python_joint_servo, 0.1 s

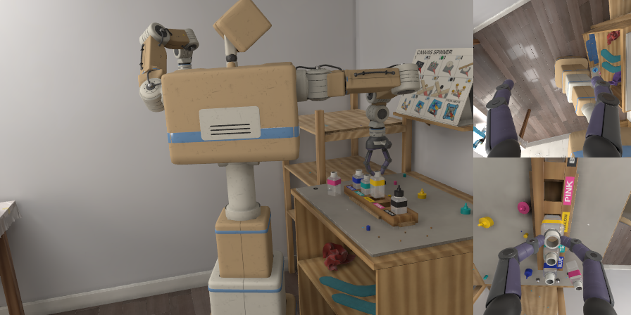R joints 92 82 -112 106 -71 -5 3, 270 -508 159, 0 0 -100, -34 94 0, 21, tips 0 -19 145, 0 19 146. L joints 138 13 -142 72 -72 55 -134, 455 280 450, 0 0 -100, 0 -100 0, 126, tips 0 75 146, 0 -74 147. Torso joints 628. Base. Camera -1441 -237 679, 96 16 -24, 15 -99 -8
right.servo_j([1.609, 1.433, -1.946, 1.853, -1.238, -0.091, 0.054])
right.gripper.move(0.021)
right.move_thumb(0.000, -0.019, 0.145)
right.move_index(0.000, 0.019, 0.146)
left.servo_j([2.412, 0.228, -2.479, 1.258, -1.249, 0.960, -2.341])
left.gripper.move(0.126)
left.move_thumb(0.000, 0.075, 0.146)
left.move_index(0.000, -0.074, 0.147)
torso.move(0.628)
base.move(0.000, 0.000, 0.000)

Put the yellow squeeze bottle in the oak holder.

right.servo_j([1.607, 1.431, -1.947, 1.850, -1.234, -0.091, 0.053])
right.gripper.move(0.006)
right.move_thumb(0.000, -0.008, 0.142)
right.move_index(0.000, 0.003, 0.140)
